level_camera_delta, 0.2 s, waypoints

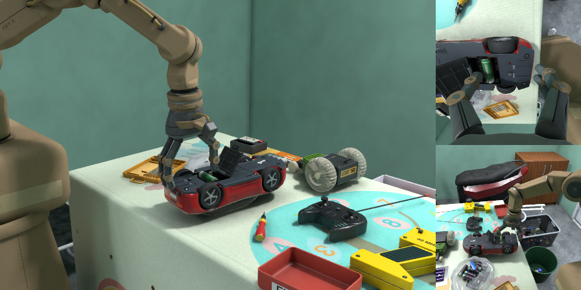R -48 325 834, 6 100 5, -82 8 -57, 83, tips 0 -49 122, 10 48 124, -10 48 124. Camera 409, 0 31 95, 100 0 0

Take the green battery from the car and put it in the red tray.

R500488500495500507501t500500500i500500500m500500500
